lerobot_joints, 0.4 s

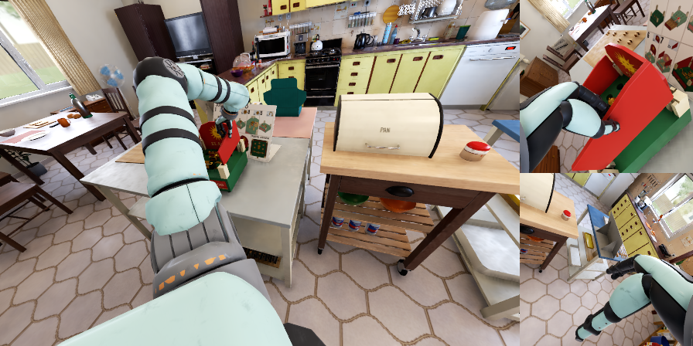R joints 144 65 -85 95 -112 112 -155, 444 -120 534, 0 0 -100, 100 0 0, 81, tips 13 -10 103, 18 89 104, 3 90 105. L joints 8 127 -46 77 124 -80 135, 239 770 239, 8 6 -99, 67 -74 1, 3, tips 13 -32 105, 17 -48 105, 3 -47 106. Torso joints 238. Base. Head 64 36. Camera 99 81 574, 27 72 -63, 89 -44 -12
{"right_j1.pos": 144.2, "right_j2.pos": 65.1, "right_j3.pos": -84.8, "right_j4.pos": 94.9, "right_j5.pos": -112.0, "right_j6.pos": 111.8, "right_j7.pos": -155.5, "right_grip.pos": 100, "right_thumb_x.pos": 12.6, "right_thumb_y.pos": -10.4, "right_thumb_z.pos": 103.3, "right_index_x.pos": 17.8, "right_index_y.pos": 89.0, "right_index_z.pos": 104.3, "right_middle_x.pos": 3.4, "right_middle_y.pos": 89.6, "right_middle_z.pos": 105.3, "left_j1.pos": 8.1, "left_j2.pos": 127.0, "left_j3.pos": -46.1, "left_j4.pos": 76.8, "left_j5.pos": 124.2, "left_j6.pos": -79.7, "left_j7.pos": 134.7, "left_grip.pos": 3, "left_thumb_x.pos": 13.2, "left_thumb_y.pos": -32.3, "left_thumb_z.pos": 104.9, "left_index_x.pos": 17.4, "left_index_y.pos": -47.8, "left_index_z.pos": 105.3, "left_middle_x.pos": 3.3, "left_middle_y.pos": -47.3, "left_middle_z.pos": 105.6, "t1.pos": 237.8, "forward.pos": 0.0, "left.pos": 0.0, "turn_left.pos": 0.0, "pan.pos": 64.0, "tilt.pos": 36.2}

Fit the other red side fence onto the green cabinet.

{"right_j1.pos": 144.1, "right_j2.pos": 65.2, "right_j3.pos": -84.8, "right_j4.pos": 95.0, "right_j5.pos": -112.0, "right_j6.pos": 111.8, "right_j7.pos": -155.5, "right_grip.pos": 100, "right_thumb_x.pos": 12.6, "right_thumb_y.pos": -10.3, "right_thumb_z.pos": 103.3, "right_index_x.pos": 17.8, "right_index_y.pos": 89.0, "right_index_z.pos": 104.3, "right_middle_x.pos": 3.4, "right_middle_y.pos": 89.6, "right_middle_z.pos": 105.3, "left_j1.pos": 7.9, "left_j2.pos": 126.8, "left_j3.pos": -46.1, "left_j4.pos": 77.2, "left_j5.pos": 123.8, "left_j6.pos": -79.3, "left_j7.pos": 135.2, "left_grip.pos": 0, "left_thumb_x.pos": 13.8, "left_thumb_y.pos": -49.2, "left_thumb_z.pos": 98.1, "left_index_x.pos": 16.9, "left_index_y.pos": -37.2, "left_index_z.pos": 101.0, "left_middle_x.pos": 4.0, "left_middle_y.pos": -40.9, "left_middle_z.pos": 102.1, "t1.pos": 237.8, "forward.pos": 0.0, "left.pos": 0.0, "turn_left.pos": 0.0, "pan.pos": 63.9, "tilt.pos": 36.2}
